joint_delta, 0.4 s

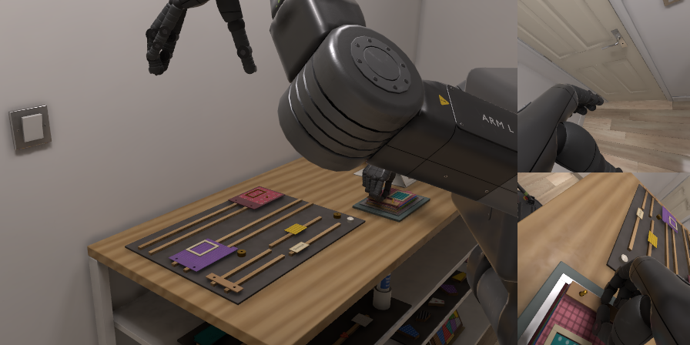R joints -37 52 55 61 94 -98 -110, 108 -658 31, 0 0 -100, 57 82 0, 0, tips 18 38 106, 19 56 108, 7 43 74, -10 40 66, -21 39 59. L joints 111 23 -61 88 74 -112 59, 466 82 531, 0 0 -100, -100 0 0, 96, tips 15 12 123, 21 -106 124, 4 -106 125, -13 -107 122, -28 -104 102. Torso joints 361. Base. Camera 331 787 646, 8 -93 -35, -100 -9 0

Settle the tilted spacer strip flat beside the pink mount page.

R503503498492500499496500t500499501i500500500m500500500r500500500l500500500 L500499500500500500500500 B500500500
